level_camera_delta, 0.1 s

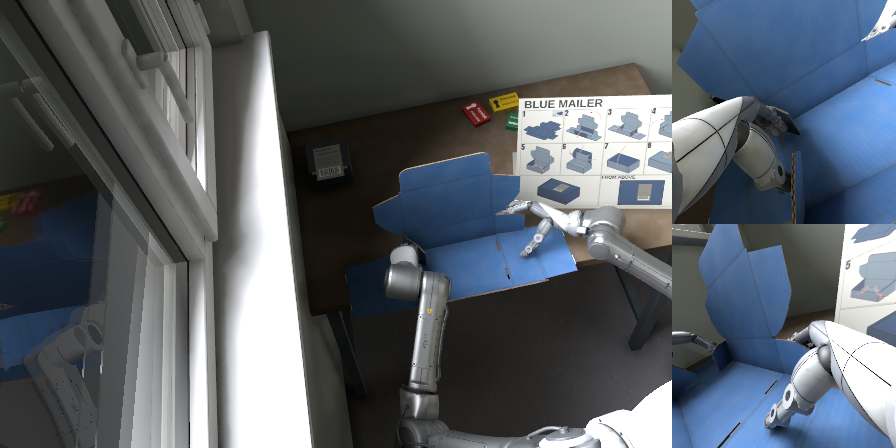R 216 1538 958, -82 51 -25, -40 -23 89, 104, tips 9 -9 133, 25 112 135, 6 113 136, -12 113 131. L -30 1533 859, 13 99 8, 14 7 -99, 73, tips 11 -6 134, 25 -95 136, 6 -96 135, -11 -96 131. Base. Camera 2373, -13 82 55, 99 15 0

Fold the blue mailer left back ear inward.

R498516501506500502498t500502500i500500500m500500500r500500500 L523503513499490500499t501499500i500500500m500501500r500500500 B500500500
